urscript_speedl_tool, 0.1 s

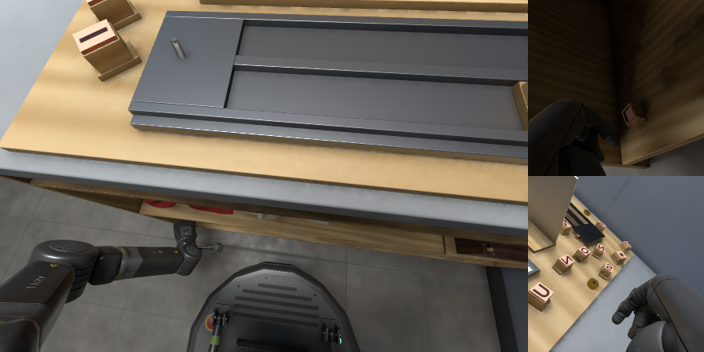R 402 33 61, -3 98 20, -10 -20 97, 25, tips 15 19 125, 15 74 125, 6 43 74, -10 40 66, -22 39 60. L -349 871 81, -35 94 0, 17 6 -98, 29, tips 15 -16 125, 15 -77 126, 6 -44 74, -10 -41 66, -21 -39 60. Base. Head 7 42. Camera 1008, -5 94 33, 100 6 0

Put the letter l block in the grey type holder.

speedl(in_tool([0.000, 0.000, 0.000, 0.00, 0.00, 0.00]), a=5) # right
rq_move(188) # right
set_thumb([0.000, 0.000, 0.000]) # right
set_index([0.000, 0.000, 0.000]) # right
set_middle([0.000, 0.000, 0.000]) # right
set_ring([0.000, 0.000, 0.000]) # right
set_little([0.000, 0.000, 0.000]) # right
speedl(in_tool([0.029, -0.061, 0.024, 0.04, -0.02, 0.00]), a=5) # left
rq_move(178) # left
set_thumb([0.000, 0.000, 0.000]) # left
set_index([0.000, 0.000, 0.000]) # left
set_middle([0.000, 0.000, 0.000]) # left
set_ring([0.000, 0.000, 0.000]) # left
set_little([0.000, 0.000, 0.000]) # left
set_base([0.000, 0.000, 0.00])
set_head([0.00, 0.00])
